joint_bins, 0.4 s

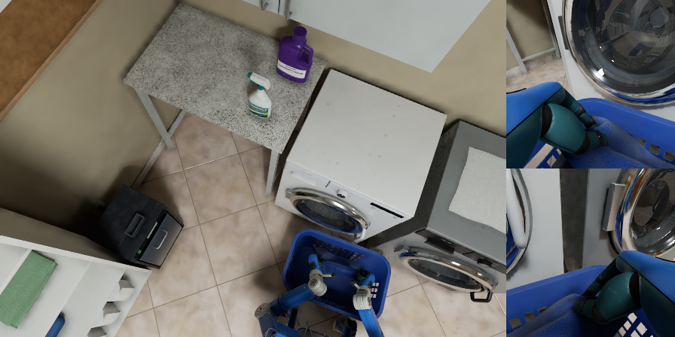R joints 15 20 -30 122 -12 -91 97, 548 -110 358, 43 37 -82, 65 -76 0, 0, tips 18 35 125, 17 51 126, 7 45 63. L joints 13 17 -28 123 -14 -91 94, 546 116 358, 43 -36 -83, -64 -77 0, 0, tips 19 -34 125, 17 -52 126, 7 -45 63. Torso joints 77. Base. Camera 246 414 2282, 33 11 -94, 32 -95 1

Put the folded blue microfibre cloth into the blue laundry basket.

128 133 124 105 139 149 114 0 128 128 128 128 128 128 128 128 128 127 135 124 106 139 148 115 0 128 128 128 128 128 128 128 128 128 128 128 128 128
